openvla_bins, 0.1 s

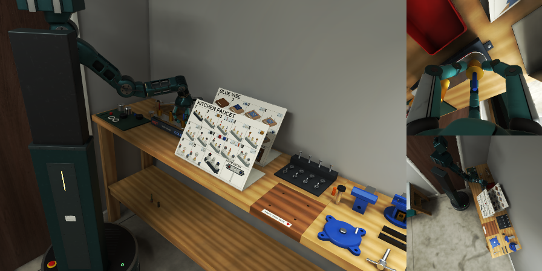R -109 -84 1688, -6 89 45, -28 42 -86, 35, tips 0 -25 151, 22 13 151, -23 13 152. Base. Camera 791, 5 -89 -45

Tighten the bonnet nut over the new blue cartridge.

128 129 127 130 95 111 58 128 128 128 128 128 128 128 128 128 128 128 128
